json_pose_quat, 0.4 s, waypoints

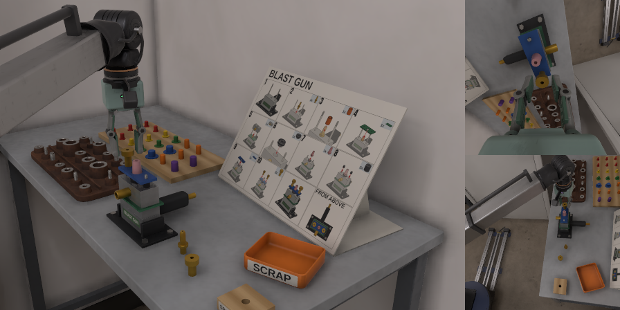R 866 541 165, 0 0 -100, -96 29 0, 35. Camera 447 -315 522, 58 72 -37, 78 -63 1
{"arm": {"position": [0.866, 0.541, 0.165], "rotation": [0.002, 0.598, -0.802, 0.001], "gripper": 0.035}}

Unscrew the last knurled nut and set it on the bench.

{"arm": {"position": [0.867, 0.541, 0.164], "rotation": [0.002, 0.599, -0.801, 0.001], "gripper": 0.000}}
